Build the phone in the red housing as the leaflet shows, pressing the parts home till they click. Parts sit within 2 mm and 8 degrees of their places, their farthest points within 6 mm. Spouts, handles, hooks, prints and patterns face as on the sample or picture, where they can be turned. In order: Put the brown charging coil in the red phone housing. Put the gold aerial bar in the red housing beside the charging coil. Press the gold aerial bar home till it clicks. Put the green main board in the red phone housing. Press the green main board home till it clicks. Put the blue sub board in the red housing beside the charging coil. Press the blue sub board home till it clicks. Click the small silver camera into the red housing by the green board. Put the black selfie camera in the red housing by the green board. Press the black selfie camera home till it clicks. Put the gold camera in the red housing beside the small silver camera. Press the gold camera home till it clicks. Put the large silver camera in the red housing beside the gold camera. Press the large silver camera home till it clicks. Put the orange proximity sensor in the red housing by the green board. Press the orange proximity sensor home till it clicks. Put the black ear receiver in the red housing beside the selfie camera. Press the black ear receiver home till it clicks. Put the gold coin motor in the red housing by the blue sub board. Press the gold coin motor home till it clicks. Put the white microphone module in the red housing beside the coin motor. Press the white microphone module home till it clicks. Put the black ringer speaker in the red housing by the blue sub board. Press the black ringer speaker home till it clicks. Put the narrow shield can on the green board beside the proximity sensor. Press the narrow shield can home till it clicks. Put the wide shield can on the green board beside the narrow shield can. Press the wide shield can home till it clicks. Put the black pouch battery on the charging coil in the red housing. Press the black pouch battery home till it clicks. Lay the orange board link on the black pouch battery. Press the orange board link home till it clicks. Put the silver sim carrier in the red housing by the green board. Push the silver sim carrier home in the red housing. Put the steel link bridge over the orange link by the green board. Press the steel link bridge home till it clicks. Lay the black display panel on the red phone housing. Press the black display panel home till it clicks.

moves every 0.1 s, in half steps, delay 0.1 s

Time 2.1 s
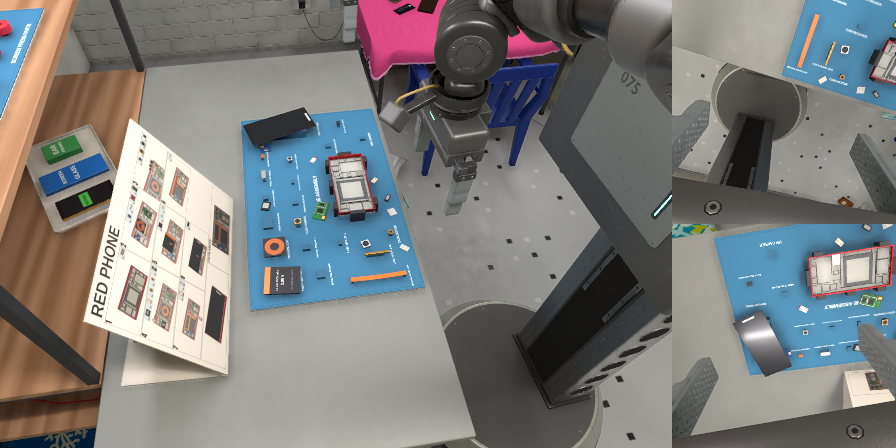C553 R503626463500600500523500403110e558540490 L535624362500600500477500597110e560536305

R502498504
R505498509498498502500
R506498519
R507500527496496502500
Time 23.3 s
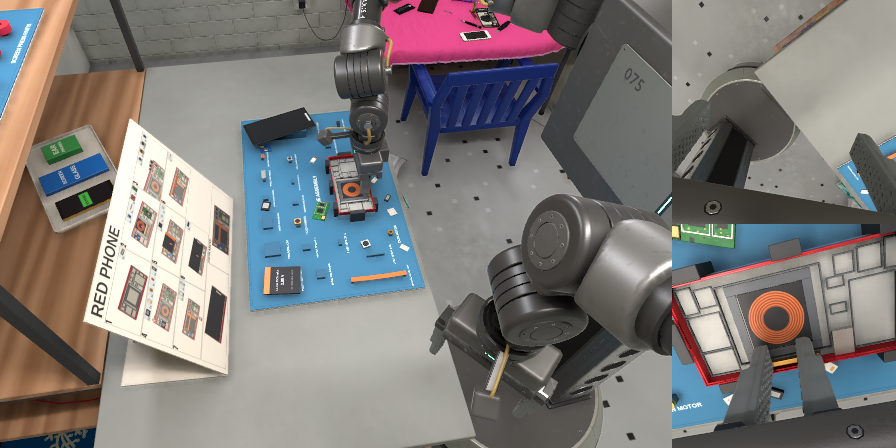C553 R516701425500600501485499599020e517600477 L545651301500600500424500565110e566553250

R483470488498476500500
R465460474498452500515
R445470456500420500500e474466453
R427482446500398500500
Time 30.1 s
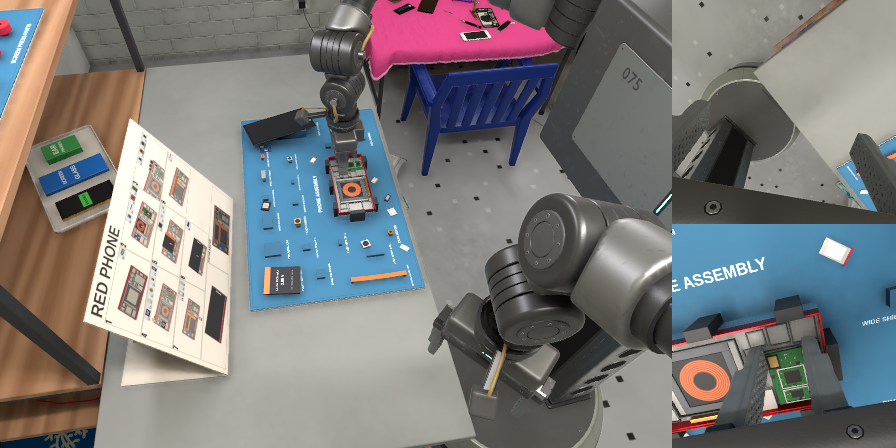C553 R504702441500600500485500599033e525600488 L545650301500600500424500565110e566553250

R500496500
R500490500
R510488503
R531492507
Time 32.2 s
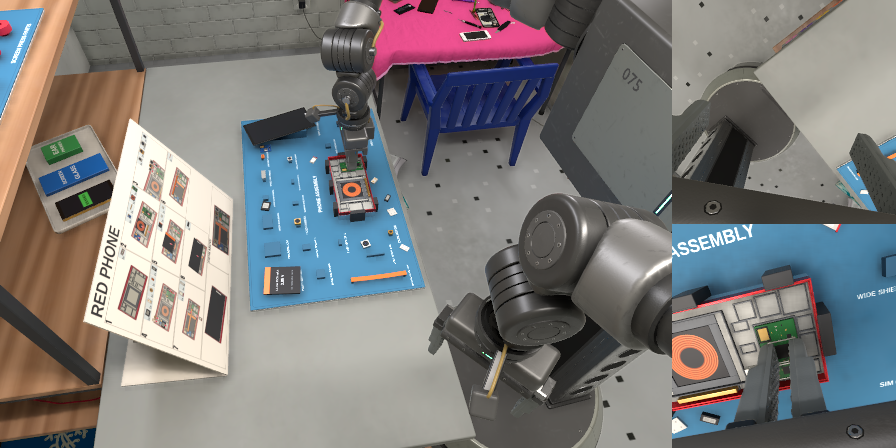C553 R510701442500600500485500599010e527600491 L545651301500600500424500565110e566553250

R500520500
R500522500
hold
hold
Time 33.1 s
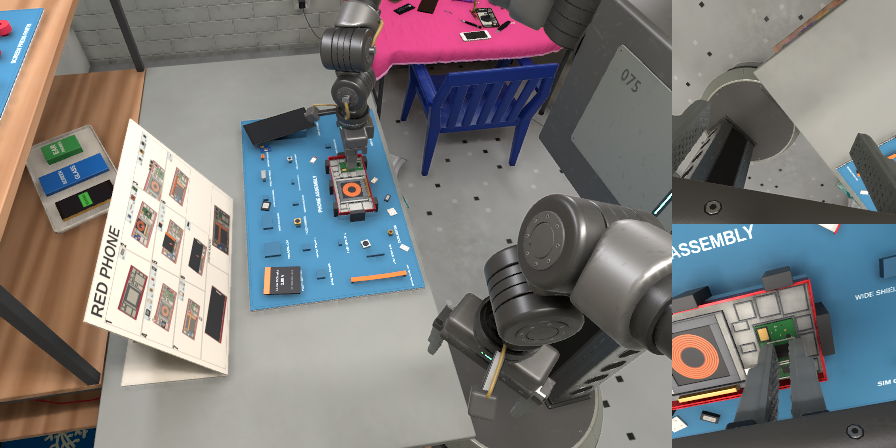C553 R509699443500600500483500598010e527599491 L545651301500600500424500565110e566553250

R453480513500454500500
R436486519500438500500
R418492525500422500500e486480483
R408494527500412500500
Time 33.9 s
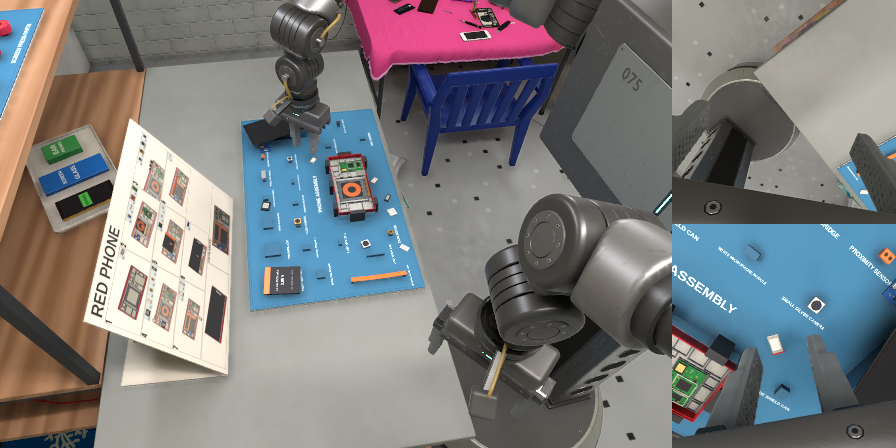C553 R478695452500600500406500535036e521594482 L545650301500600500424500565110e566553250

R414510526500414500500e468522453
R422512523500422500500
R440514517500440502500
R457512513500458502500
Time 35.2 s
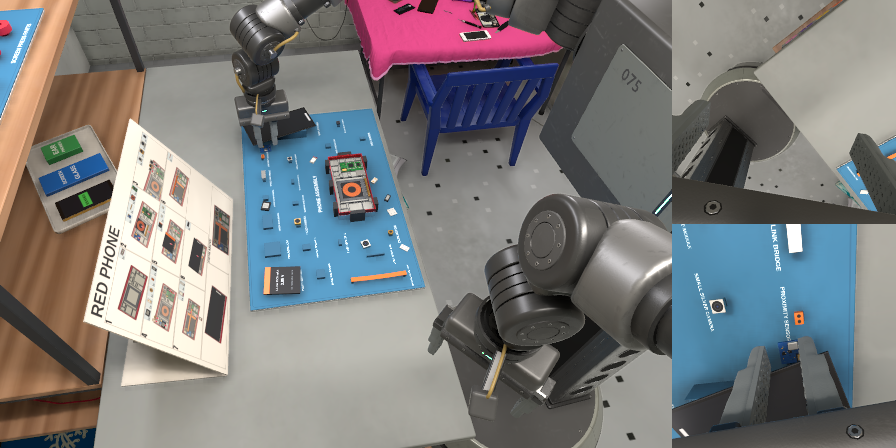C553 R460699457500600500403500474009e514599470 L545651301500600500424500565110e566553250

hold
hold
R500502500
R500506500
R500514500
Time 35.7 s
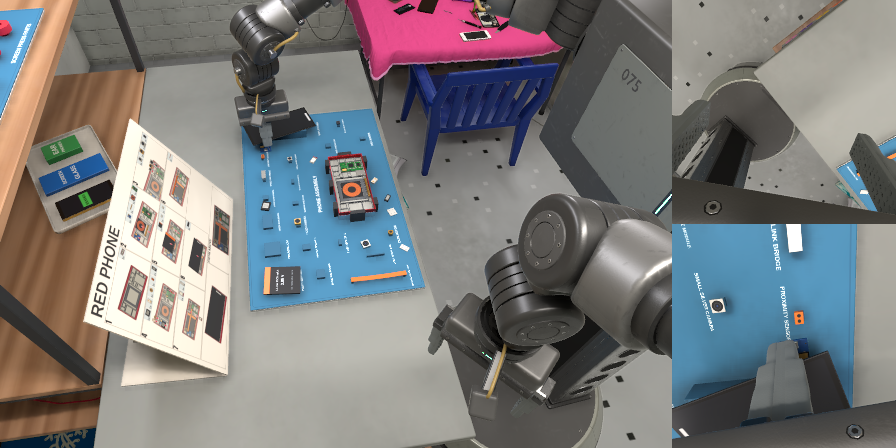C553 R460699457500600500403500474000e513599469 L545651301500600500424500565110e566553250

R500518500
R498522500
R498522500
R498520500
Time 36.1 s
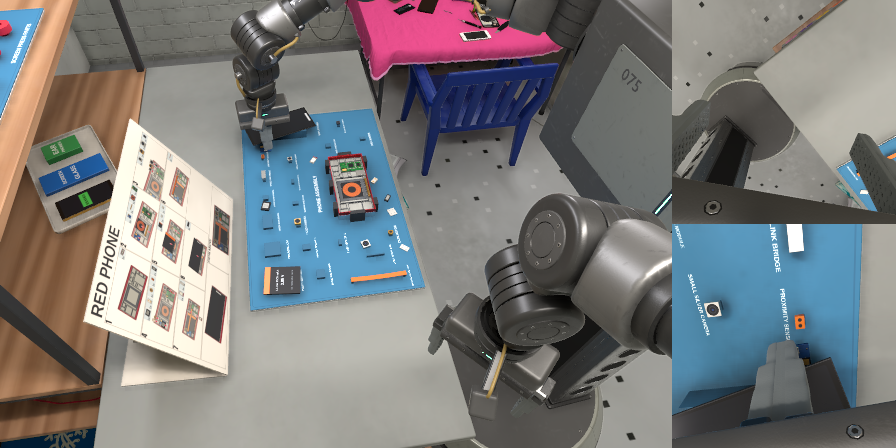C553 R460702457500600500403500474000e513602468 L545650301500600500424500565110e566553250

R500516500
R500510500
hold
hold
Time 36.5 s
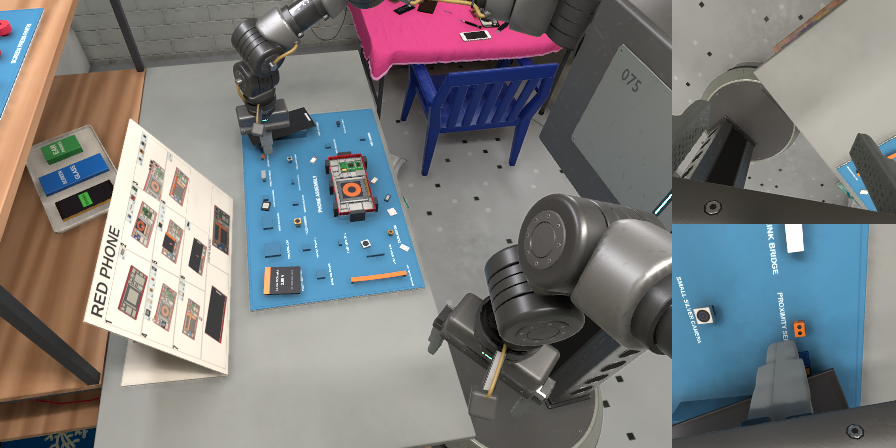C553 R460705457500600500403500474000e513603468 L545650301500600500424500565110e566553250

R500502502
hold
R502504502
R504504502
R508502499
R512502499
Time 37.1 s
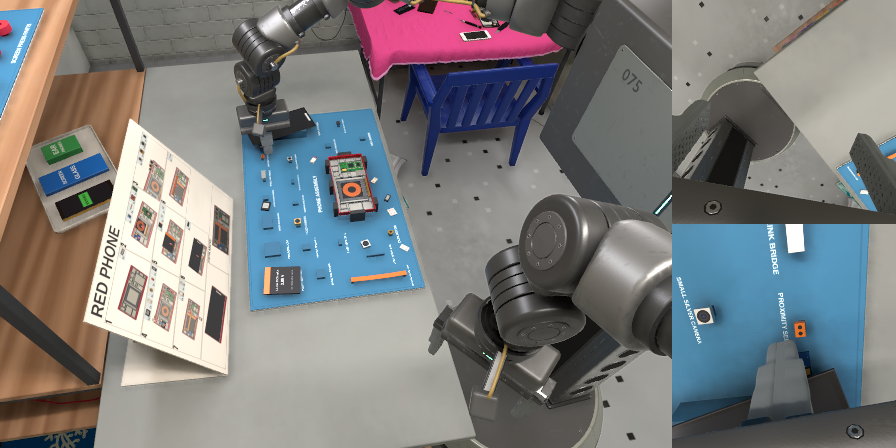C553 R460705457499600500403499474000e513603468 L545651301500600500424500565110e566553250

R514502496
R515502494
R517502492
R517502492
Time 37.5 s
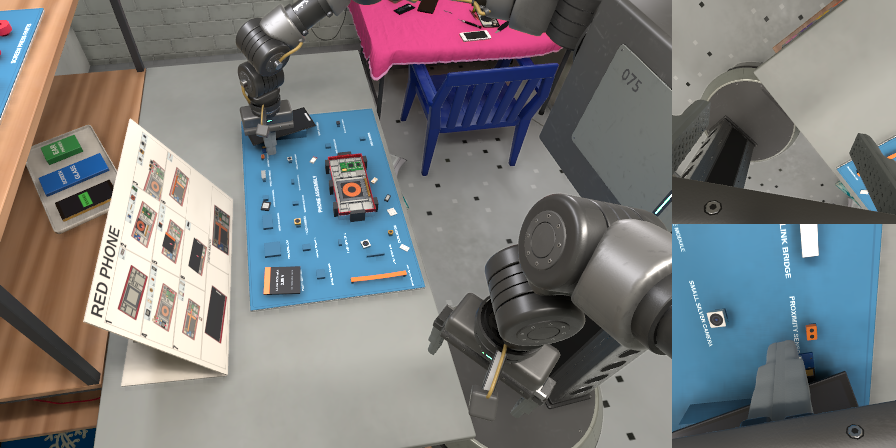C553 R462705456499600500403499474000e514602470 L545651301500600500424500565110e566553250

R517502492
R517502492
R515502490
R513500490
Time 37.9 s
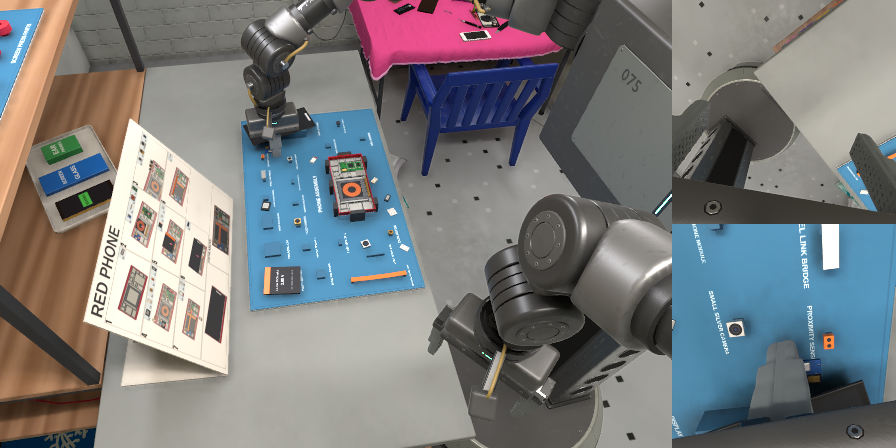C553 R466706455500600500403500474000e515602472 L545651301500600500424500565110e566553250

R509500493
R507498495
R504494496
R500488500500502500536
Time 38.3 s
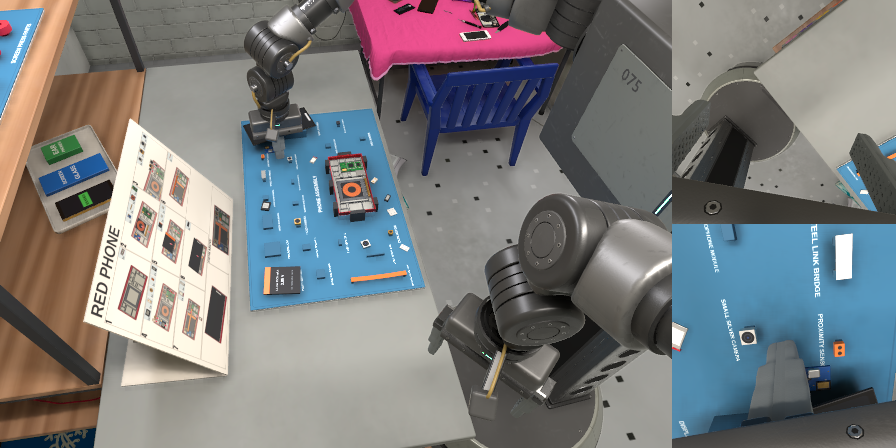C553 R467705454500600500403500474000e515602473 L545650301500600500424500565110e566553250

R497484506500504500500
R493484513500506500500
R490488515500508500500
R490494517500510500500
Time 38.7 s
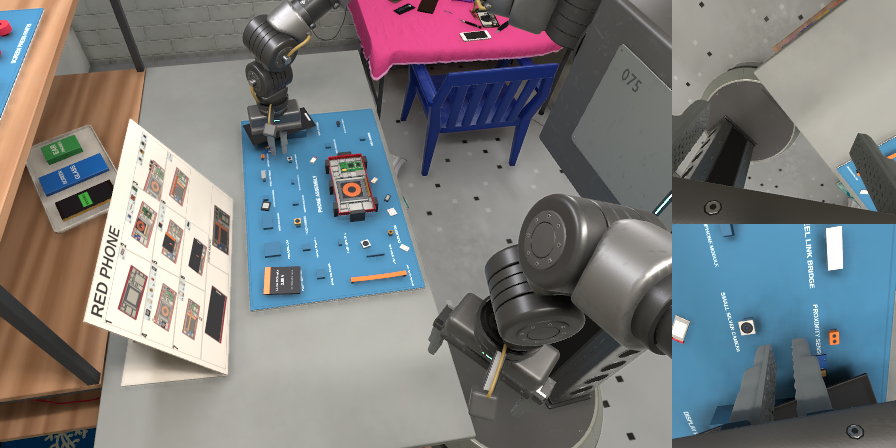C553 R466702455500600500402500478029e516600474 L545650301500600500424500565110e566553250

R493498511
hold
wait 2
R498500498500500500496
R492500499500502500500
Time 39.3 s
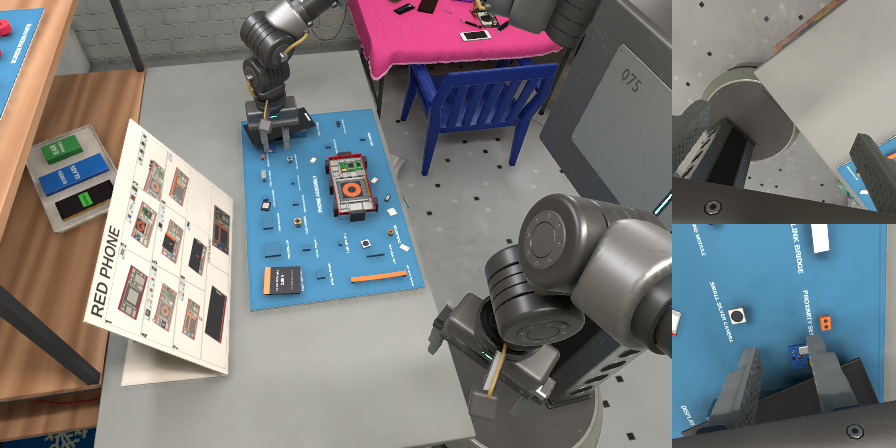C553 R465702457500600500402500481036e516600474 L545651301500600500424500565110e566553250

R490502499500504500500
R488502499500506500500
R488502499500506500500
R488502499500506500500
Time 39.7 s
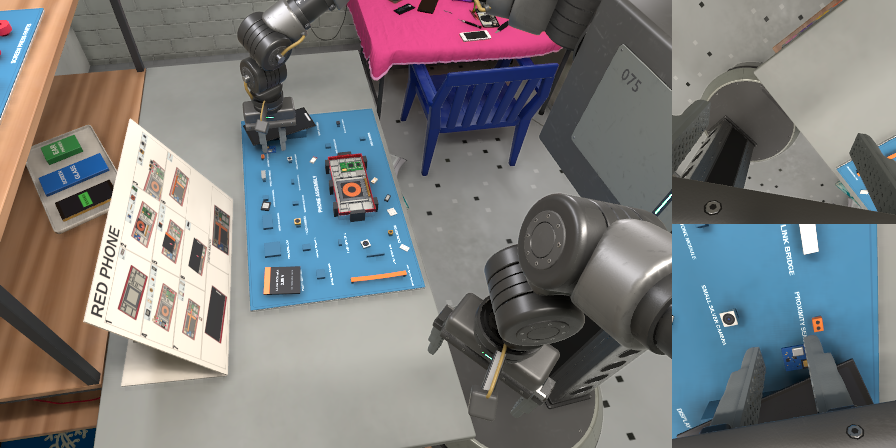C553 R464703457500600500401500483032e515601472 L545651301500600500424500565110e566553250

R490506499
R494508499500502500500
R496510500500502500500
R498510500
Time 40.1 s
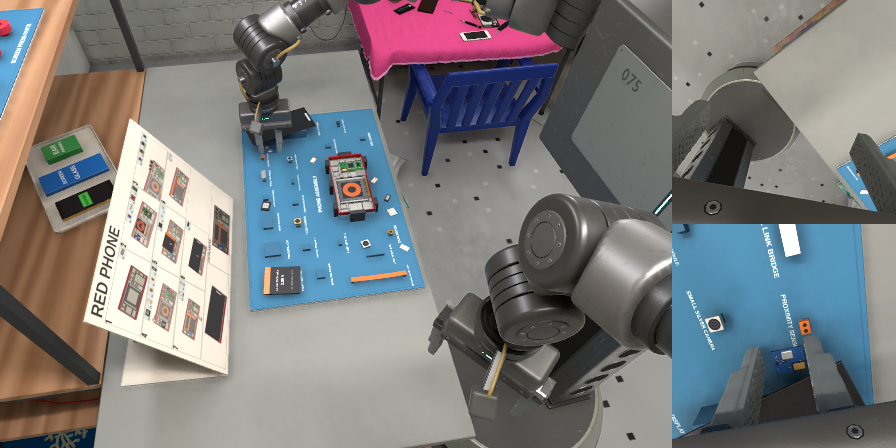C553 R462704456500600500401500486032e514603469 L545651301500600500424500565110e566553250

R498512500
R500512500
R502510500
R502506500
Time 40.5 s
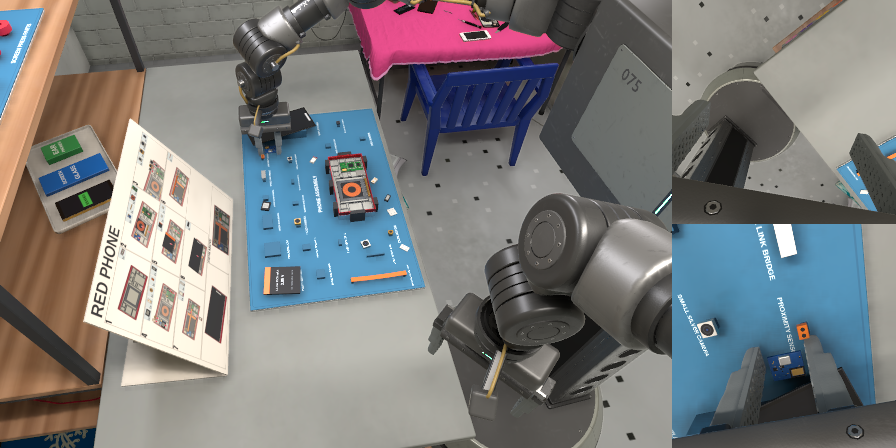C553 R461706457500600500401500487032e513604469 L545651301500600500424500565110e566553250

R500502500
R500500500500500500489
hold
hold
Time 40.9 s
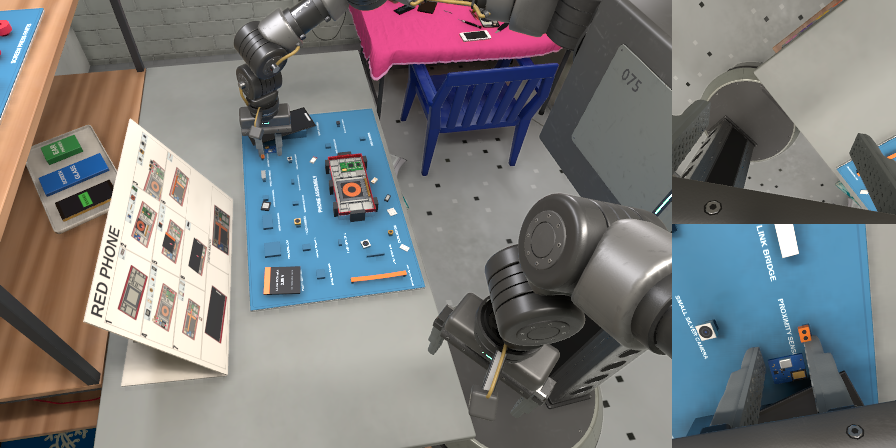C553 R461707457500600500401500487032e513604469 L545650301500600500424500565110e566553250

hold
hold
R500500500500500500493
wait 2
R502500500
R504498502
R508498501
R510498501
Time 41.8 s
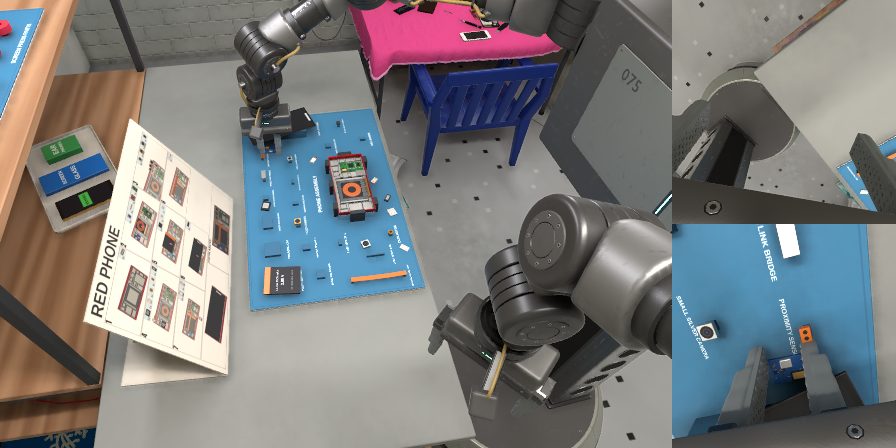C553 R462706457500600500401500487026e514604469 L545651301500600500424500565110e566553250

R512500499
R514500496
R513500494
R511500493
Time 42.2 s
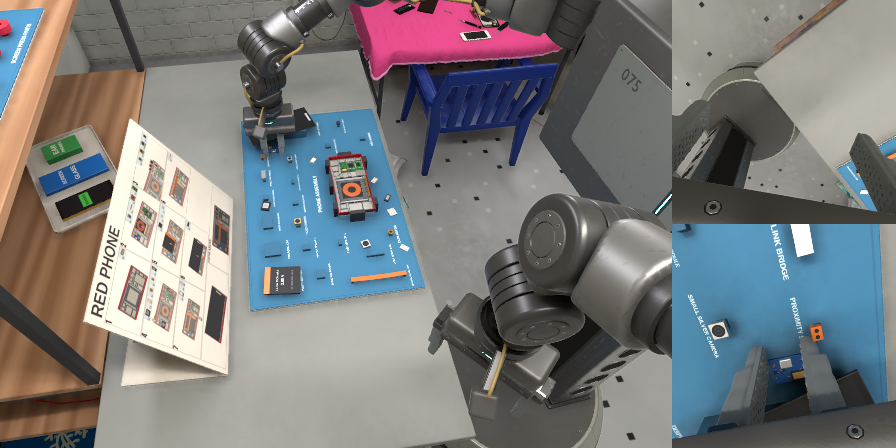C553 R464706456500600500401500486026e514604471 L545651301500600500424500565110e566553250

R509500493
R507500495
R506500497
R502500500500500500510
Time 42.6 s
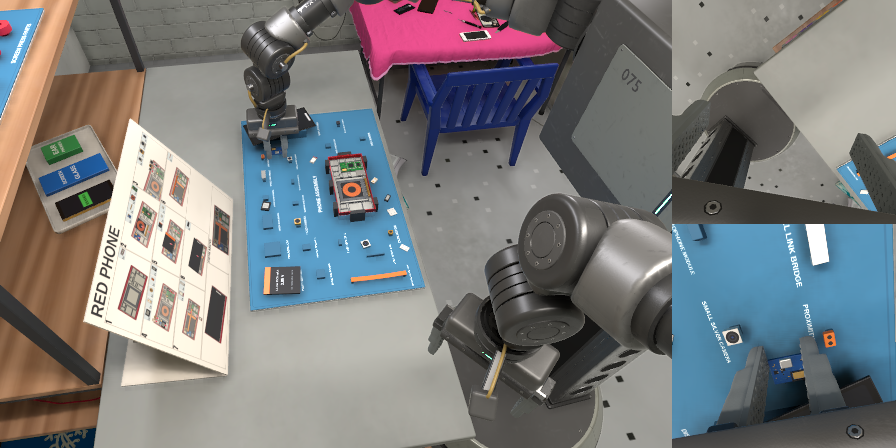C553 R466706455500600500401500486026e515603472 L545651301500600500424500565110e566553250

R500500500500500500506
hold
hold
hold
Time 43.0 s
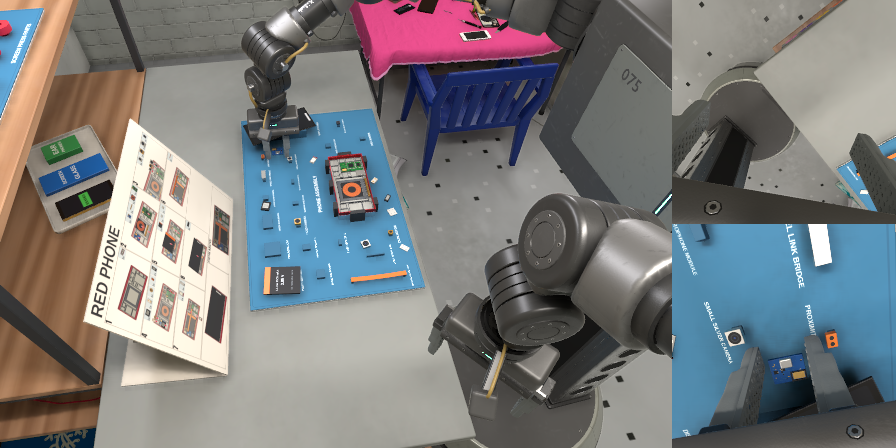C553 R466707455500600500401500486032e515603472 L545651301500600500424500565110e566553250

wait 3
R500500502
R499500508
R499500512
R500500514500502500500
R499500512
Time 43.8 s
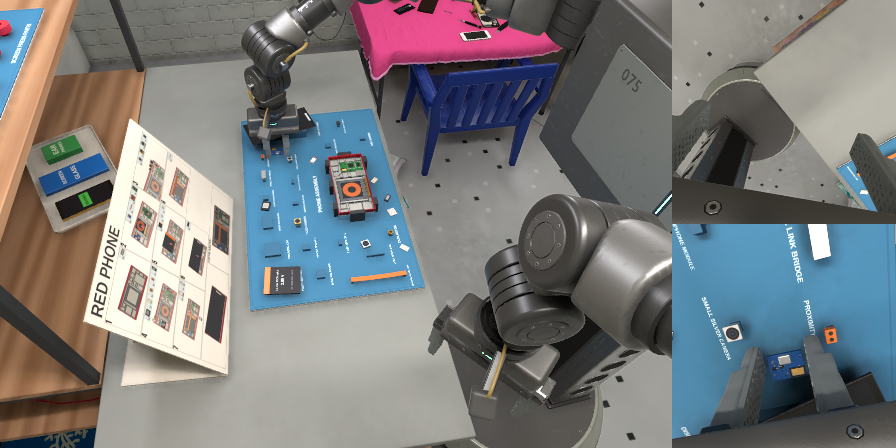C553 R466707456500600500401500486032e515603473 L545651301500600500424500565110e566553250

R497500512500502500500
hold
hold
R500500500500500500489
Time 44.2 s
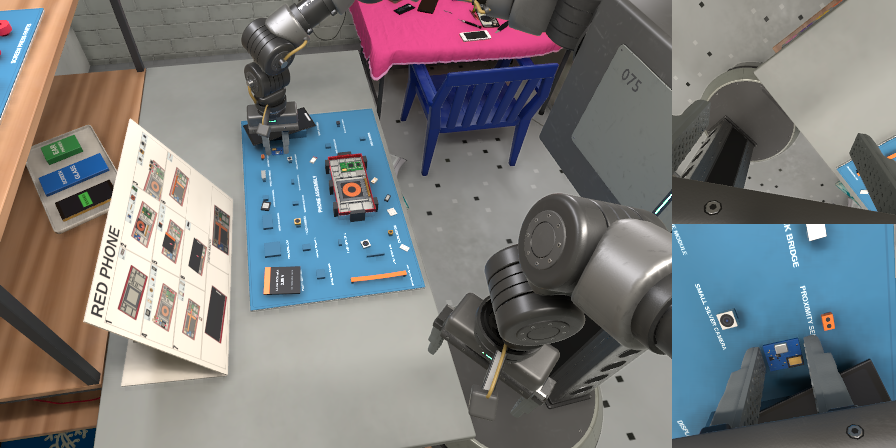C553 R465707458500600500401500488032e515603473 L545651301500600500424500565110e566553250

hold
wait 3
R502500500500500500492
hold
hold
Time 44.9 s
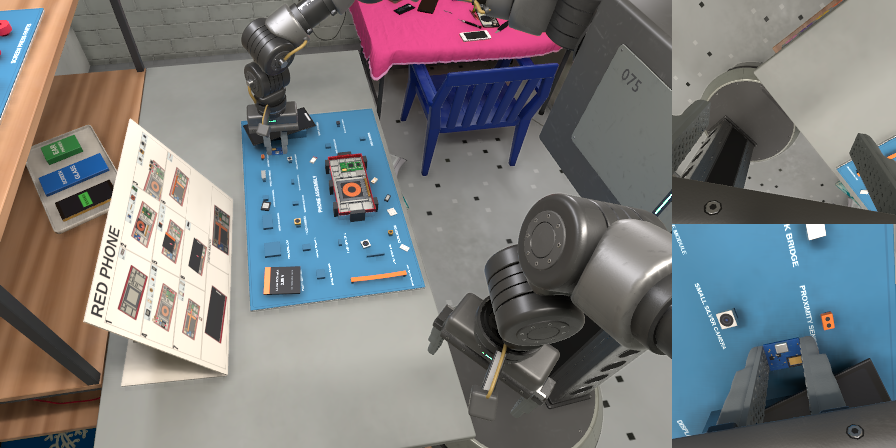C553 R465707458500600500401500488026e516603474 L545651301500600500424500565110e566553250

hold
R500492500
R500482500
R500466500
R502456498
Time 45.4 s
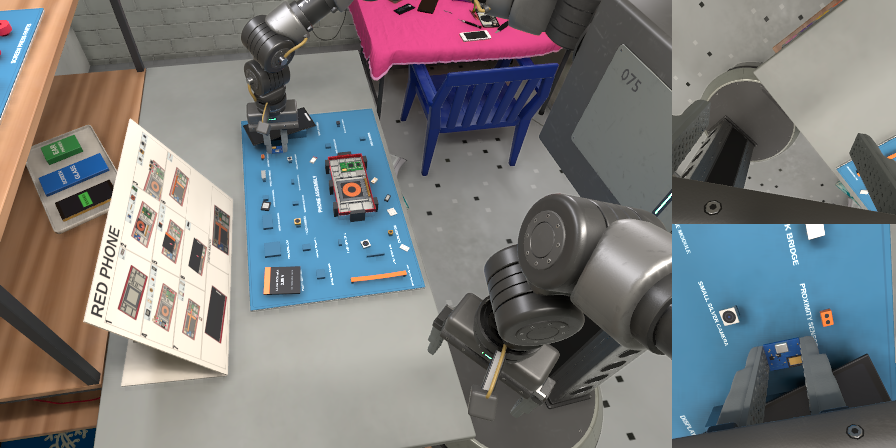C553 R465704458500600500401500488026e516602474 L545651301500600500424500565110e566553250

R507462491
R516476484
R529488471
R540490459
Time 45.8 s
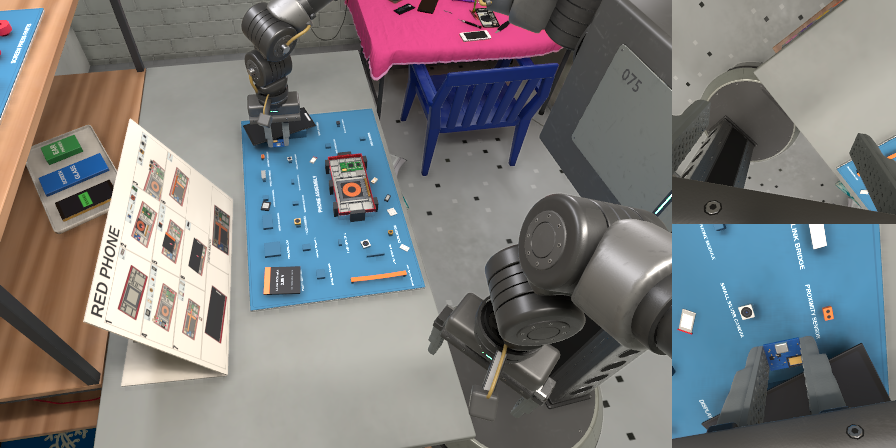C553 R468698456500600500401500488026e517598477 L545651301500600500424500565110e566553250

R550492448
R560494443
R565494434500498498500
R570496430
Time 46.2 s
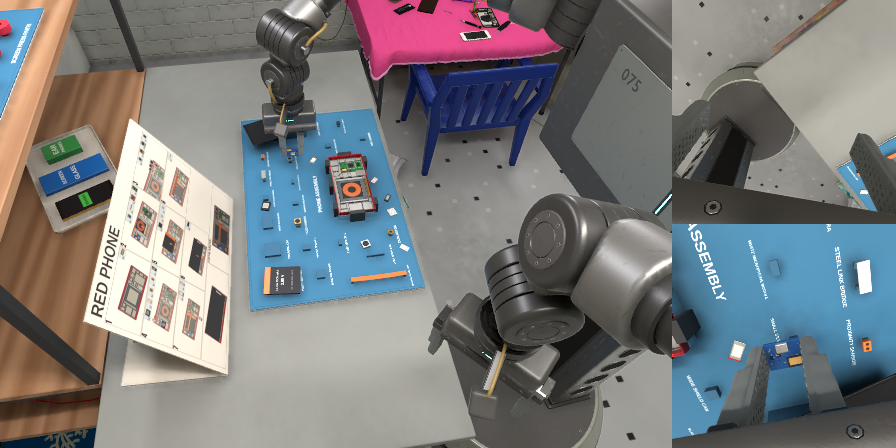C553 R479697445500600500401500487026e519596479 L545650301500600500424500565110e566553250

R572496425
R576500423500498500500
R576502423
R574504425e482502468 Le500498500
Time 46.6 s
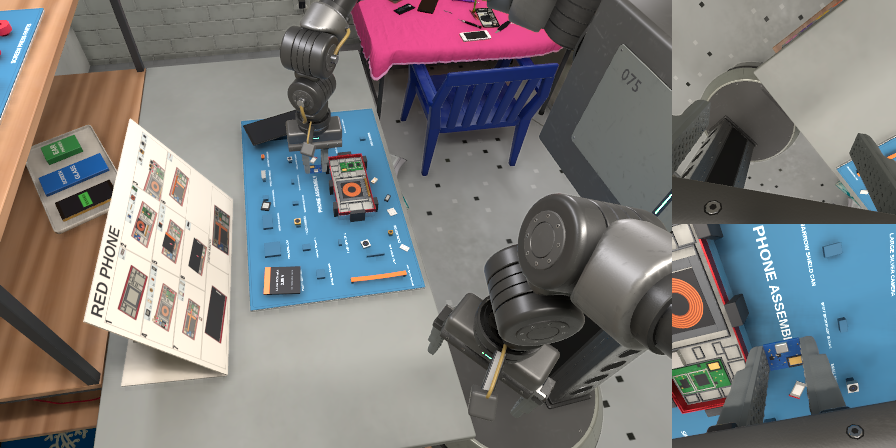C553 R493697430500600500401500486026e517597477 L545651301500600500424500565110e566553250

R569504432e480500466
R563506436500498498500
R556506443
R547508452
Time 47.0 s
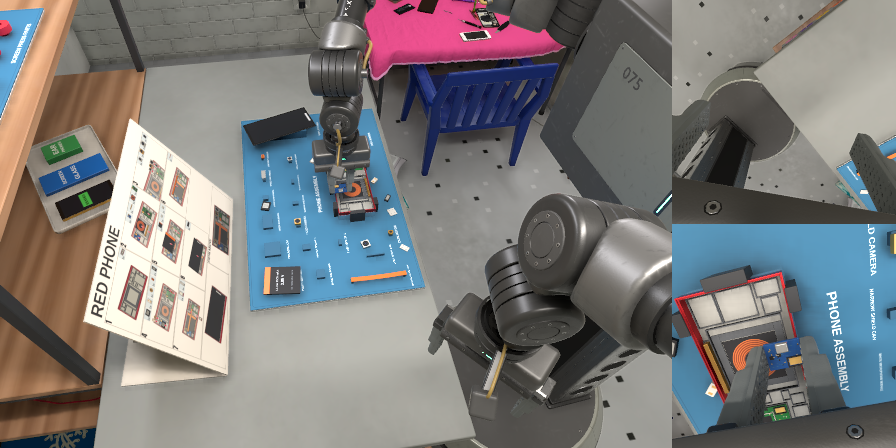C553 R506698418500600501401500485026e513598469 L545651301500600500424500565110e565553250

R536504464
R527502473
R515500486
hold
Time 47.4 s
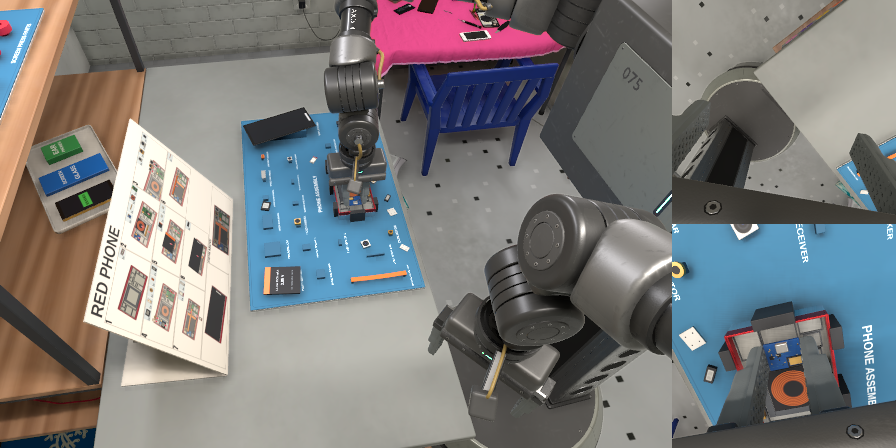C553 R512698412500600500401501485026e511599464 L545651301500600500424500565110e565553250

hold
hold
R500506498
R500512498500498502500
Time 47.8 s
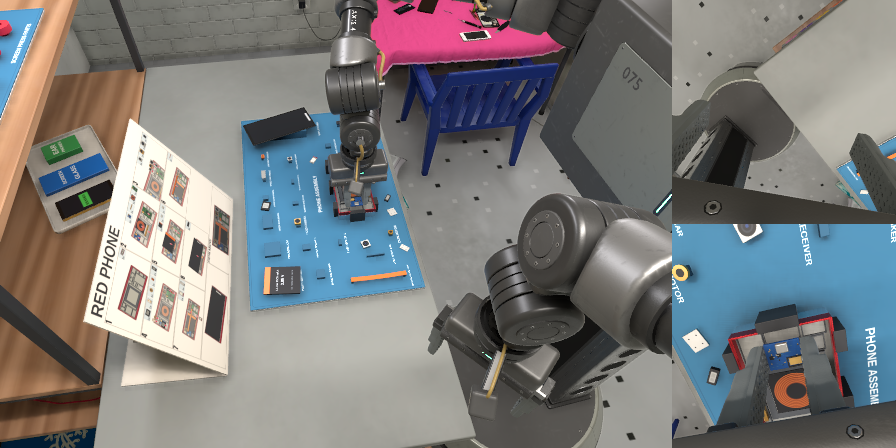C553 R512698412501600500401501485026e511599465 L545651301500600500424500565110e566553250

R502518496
R502516498
R500510498498500500500
R500504500498500500510
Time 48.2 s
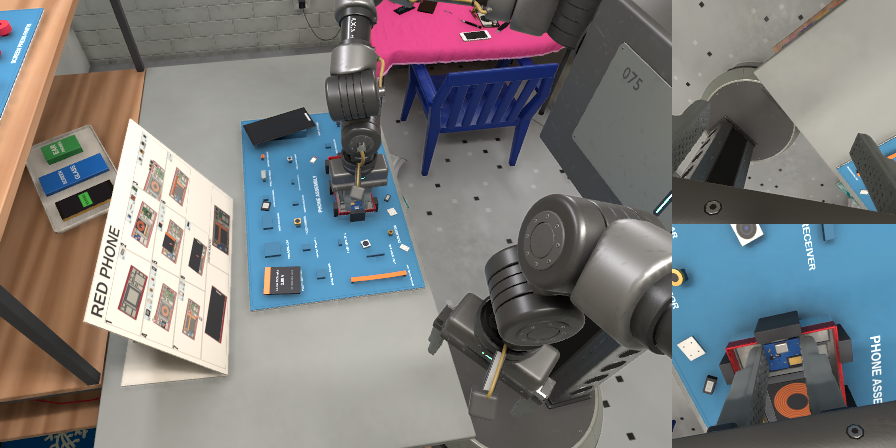C553 R512702411500600500401500484026e511602464 L545651301500600500424500565110e566553250

R500500500500500500505
hold
R500500500500500500500
R500500500
